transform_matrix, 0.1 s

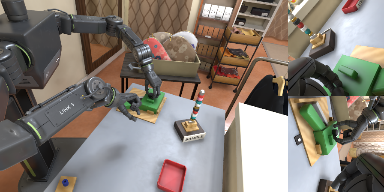R 472 -223 128, 60 -27 -76, 41 91 0, 12, tips 13 22 104, 13 56 105, 5 37 63, -8 34 55, -18 32 50. L 552 -7 55, -2 1 -100, -64 77 2, 31, tips 13 -18 105, 20 -61 105, 5 -61 105, -8 -33 56, -18 -33 50. Base. Camera 439 -676 585, 9 77 -63, 100 -6 8
right matrix: -0.688 0.413 0.597 0.472 0.311 0.911 -0.272 -0.223 -0.655 -0.002 -0.755 0.128; gripper: 0.012; thumb: 0.013 0.022 0.104; index: 0.013 0.056 0.105; middle: 0.005 0.037 0.063; ring: -0.008 0.034 0.055; little: -0.018 0.032 0.050
left matrix: -0.766 -0.642 -0.016 0.552 -0.642 0.766 0.009 -0.007 0.006 0.017 -1.000 0.055; gripper: 0.031; thumb: 0.013 -0.018 0.105; index: 0.020 -0.061 0.105; middle: 0.005 -0.061 0.105; ring: -0.008 -0.033 0.056; little: -0.018 -0.033 0.050
base: 0.000 0.000 0.000

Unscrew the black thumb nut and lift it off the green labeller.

right matrix: -0.689 0.413 0.596 0.472 0.310 0.911 -0.272 -0.223 -0.656 -0.003 -0.755 0.128; thumb: 0.012 0.022 0.104; index: 0.013 0.057 0.105; middle: 0.005 0.037 0.062; ring: -0.009 0.034 0.056; little: -0.017 0.032 0.050
left matrix: -0.970 -0.241 -0.001 0.554 -0.241 0.970 0.002 -0.007 0.000 0.002 -1.000 0.056; gripper: 0.030; ring: -0.008 -0.034 0.056; little: -0.018 -0.033 0.051
